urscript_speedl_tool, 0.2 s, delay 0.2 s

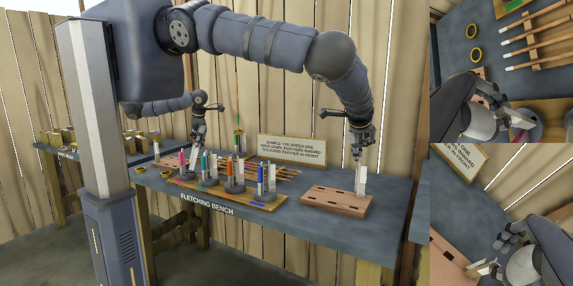R 459 287 872, 10 99 4, 49 -9 87, 22, tips 15 28 124, 24 65 125, 7 65 125, -10 41 66, -21 39 60. L -98 307 1215, -28 89 -36, -13 -41 -90, 6, tips 14 -36 124, 23 -57 125, 7 -57 125, -10 -42 56, -22 -42 51. Base. Camera 1221, -2 24 97, 100 6 0

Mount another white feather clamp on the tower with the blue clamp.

speedl(in_tool([-0.025, 0.008, 0.002, 0.11, 0.07, 0.19]), a=5) # right
rq_move(196) # right
set_thumb([0.000, 0.000, 0.000]) # right
set_index([0.000, 0.000, 0.000]) # right
set_middle([0.000, 0.000, 0.000]) # right
set_ring([0.000, 0.000, 0.000]) # right
set_little([0.000, 0.000, 0.000]) # right
speedl(in_tool([0.000, 0.000, 0.000, 0.00, 0.00, 0.00]), a=5) # left
rq_move(255) # left
set_thumb([0.000, 0.000, 0.000]) # left
set_index([0.000, 0.000, 0.000]) # left
set_middle([0.000, 0.000, 0.000]) # left
set_ring([0.000, 0.000, 0.000]) # left
set_little([0.000, 0.000, 0.000]) # left
set_base([0.000, 0.000, 0.00])
